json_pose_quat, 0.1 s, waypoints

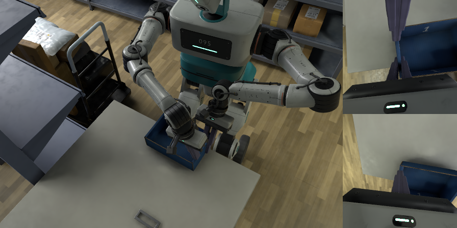R 495 114 918, -9 18 -98, -14 -98 -16, 0. L 428 124 867, 42 -5 -91, -12 -99 0, 10. Base. Camera 946 321 1879, -49 -31 -81, -44 89 -8
{"right": {"position": [0.495, 0.114, 0.918], "rotation": [0.086, -0.993, 0.066, 0.052], "gripper": 0.000}, "left": {"position": [0.428, 0.124, 0.867], "rotation": [0.013, 0.975, -0.061, 0.214], "gripper": 0.010}, "base": [0.000, 0.000, 0.000]}

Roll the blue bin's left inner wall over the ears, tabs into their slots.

{"right": {"position": [0.504, 0.091, 0.935], "rotation": [0.080, -0.993, 0.066, 0.058], "gripper": 0.012}, "left": {"position": [0.441, 0.123, 0.863], "rotation": [0.015, 0.976, -0.061, 0.209], "gripper": 0.008}}
